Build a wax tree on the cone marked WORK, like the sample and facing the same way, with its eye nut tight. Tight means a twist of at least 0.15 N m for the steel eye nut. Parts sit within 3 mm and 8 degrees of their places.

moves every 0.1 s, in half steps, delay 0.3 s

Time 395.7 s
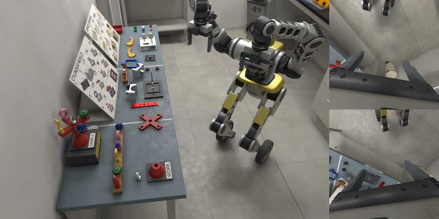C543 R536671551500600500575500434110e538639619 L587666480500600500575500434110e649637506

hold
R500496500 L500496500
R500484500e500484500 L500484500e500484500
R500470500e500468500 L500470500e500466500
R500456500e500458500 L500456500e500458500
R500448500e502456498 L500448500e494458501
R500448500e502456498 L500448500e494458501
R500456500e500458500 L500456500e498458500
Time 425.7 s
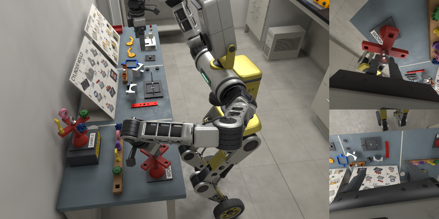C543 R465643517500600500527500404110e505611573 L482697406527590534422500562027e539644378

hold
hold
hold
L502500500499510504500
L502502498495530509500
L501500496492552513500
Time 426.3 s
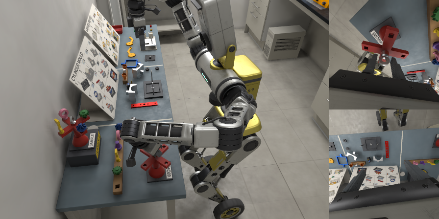C543 R465643517500600500527500404110e505611573 L482698406527590534422500562038e539644378

L501502496491570518500
L501502496489580520500e499488506
L501502494487582520500
L497500496491582524500
L496500499502580524500
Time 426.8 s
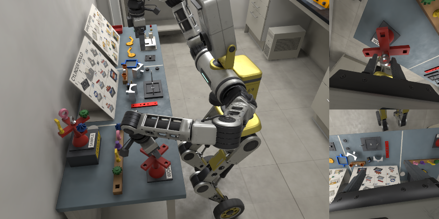C543 R465643517500600500527500404110e505611573 L483698405527595517455497589038e538644378

L498500500506580523500
L496502503506582523500e530510483
L496500503505572519500
L498498502504554514500
L498500500503534510500
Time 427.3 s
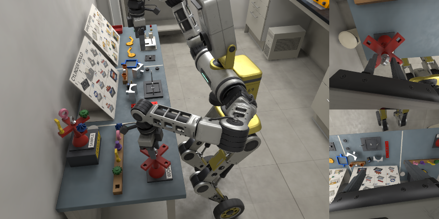C543 R465643517500600500527500404110e505611573 L482698404510599499529498596038e542644376

L498502500503516504500
L500500502500506502462
hold
hold
hold
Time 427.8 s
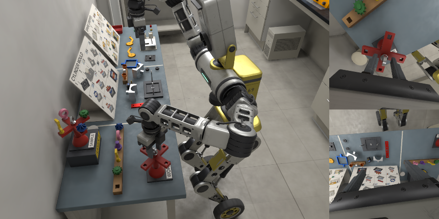C543 R465643517500600500527500404110e505611573 L481698405500600500562500579038e547646374

hold
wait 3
L500504498500534498500
L500504498500570498500
L500504500500590500500e499510496
L500504500500600500500
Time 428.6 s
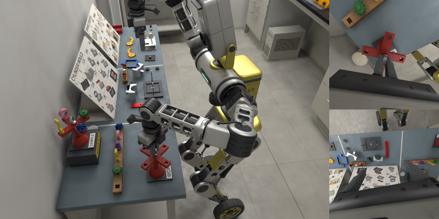C543 R465643517500600500527500404110e505611573 L482698405499600499564501577008e547646374

L500504500500604500500
L500506500500606500500e500506498
L500504500498606500500
L500504500498606500500
L500506498500606498500
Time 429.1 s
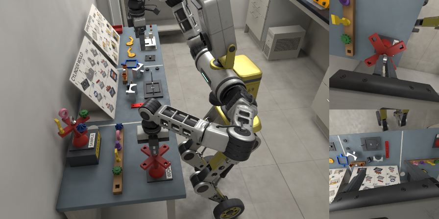C543 R465643517500600500527500404110e505611573 L482698405499600500600501501008e546649373

L500506498500604498500e498508498
L500506498500604500500
L500506500498606500500
L500506500498606500500
L500504498500600500500e500506498
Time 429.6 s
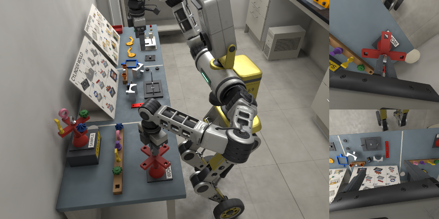C543 R465643517500600500527500404110e505611573 L482698405500600500557500418008e546651372

L500504498500578500500
L500504500500550500528
L500504500498524500500
hold
L500500500500502500500
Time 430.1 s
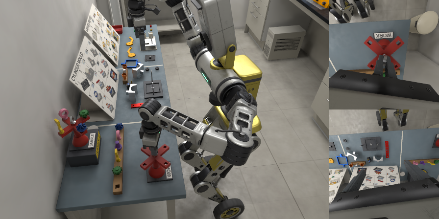C543 R465643517500600500527500404110e505611573 L482698405500600500478500402008e545653372

L500500500500494500500
L500500500500464500500
L500498500500428502500e504492501
L500498500500404502500
L500500500500394500500
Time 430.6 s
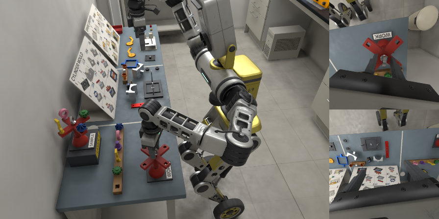C543 R465643517500600500527500404110e505611573 L482699405500600499476499403036e545653372

L500500500502390500500e502490502
L500500500502388500500
L500500500500388500500
L500500500500388500500e503490504
L500500500500388502500
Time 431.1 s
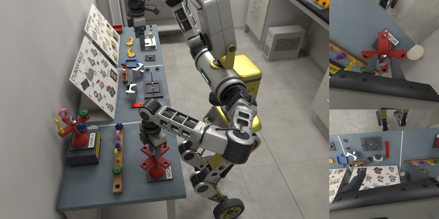C543 R465643517500600500527500404110e505611573 L482699405500600500563500422036e546651372

L500500500500388502500
L500500500500388500500e503486504
L500500500500388500500
L500498500500388502500
L500500500500388500500
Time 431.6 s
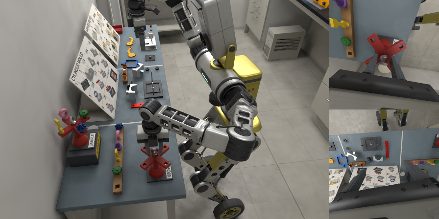C543 R465643517500600500527500404110e505611573 L482699405499600500599501515036e546649373

L500500500502388500500e503484506
L500500500500388502500
L500500500500388502500
L500502500500388500500
L500500500502388500500e501486506
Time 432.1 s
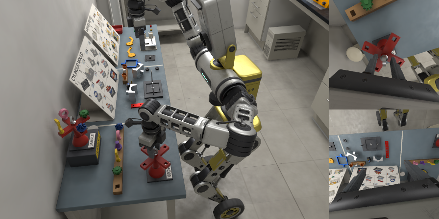C543 R465643517500600500527500404110e505611573 L481699405500600500538500593036e547646374

L500498500500390500500
L500500500500390500500
L500500500500388500500e500500500
L500500500500388502500
L500500500500388502500
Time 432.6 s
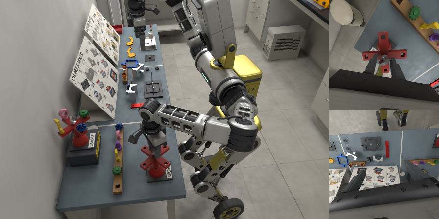C543 R465643517500600500527500404110e505611573 L482698405500600499440500580036e547643375

L500500500500388500500e500500500
L500500500502388500500
L500500500502388500500
L500500500500392500500
L500500500500418500500
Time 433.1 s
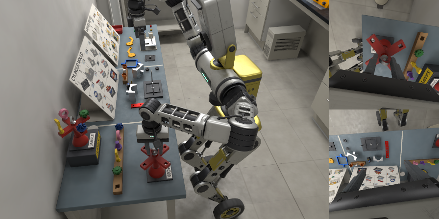C543 R465643517500600500527500404110e505611573 L482698405500600499401500489036e548642375

L500500500500448500464
L500500500500474500500
L500500500
hold
hold
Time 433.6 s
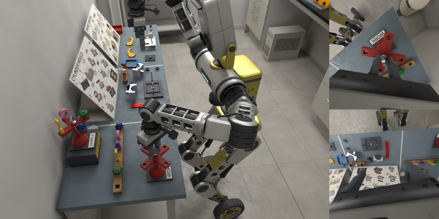C543 R465643517500600500527500404110e505611573 L482698405499600499434499425010e548641376

hold
L500502500500540500500
L500502500500582500500
L500504500500606500500
L500504500500616500500e497510496
L500504500498620500500
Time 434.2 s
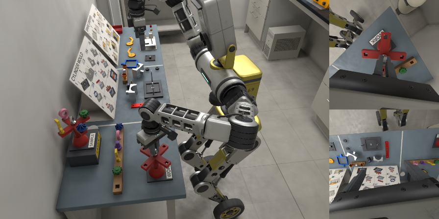C543 R465643517500600500527500404110e505611573 L482698405500600500422499438008e548641376

L500504500498620500500
L500504500500622500500
L500504498500622498500
L500504500500622500500e497510496
L500504500500622500500
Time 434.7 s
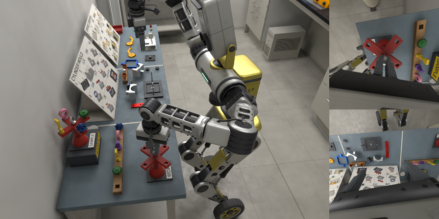C543 R465643517500600500527500404110e505611573 L482698405499600499407500538008e547645374

L500504500498622500500
L500504500500620500500
L500504498500620500500e500508498
L500504498500622500500
L500504500498622500500
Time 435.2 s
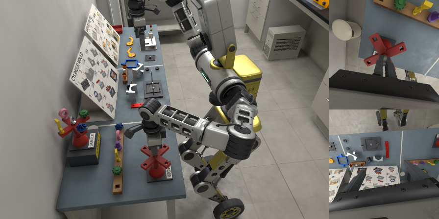C543 R465643517500600500527500404110e505611573 L482698405500600499493501600008e546648373

L500504500498620500500
L500504498500620500500e500506498
L500504498500622500500
L500504498500622500500
L500504500498622500500
